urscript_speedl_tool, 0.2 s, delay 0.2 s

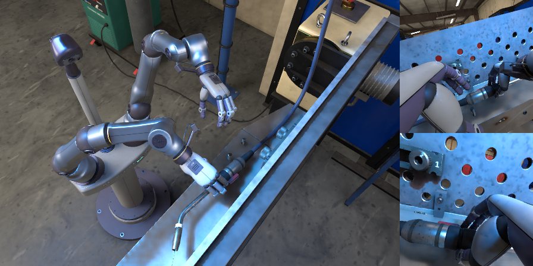R 90 922 412, 49 87 4, 55 -27 -79, 37, tips 13 24 137, 25 76 138, 6 78 138, -14 72 134. L 65 827 597, -4 86 -52, -68 36 64, 71, tips 17 -8 137, 26 -95 138, 6 -96 138, -16 -96 134. Camera 2182, 2 84 54, 100 -3 0

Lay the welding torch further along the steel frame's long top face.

speedl(in_tool([-0.012, -0.013, 0.033, 0.06, 0.07, 0.06]), a=5) # right
rq_move(201) # right
set_thumb([0.000, 0.000, 0.000]) # right
set_index([0.000, 0.000, 0.000]) # right
set_middle([0.000, 0.000, 0.000]) # right
set_ring([0.000, 0.000, 0.000]) # right
speedl(in_tool([-0.131, 0.106, -0.102, 0.07, -0.13, -0.07]), a=5) # left
rq_move(82) # left
set_thumb([0.000, 0.000, 0.000]) # left
set_index([0.000, 0.000, 0.000]) # left
set_middle([0.000, 0.000, 0.000]) # left
set_ring([0.000, 0.000, 0.000]) # left
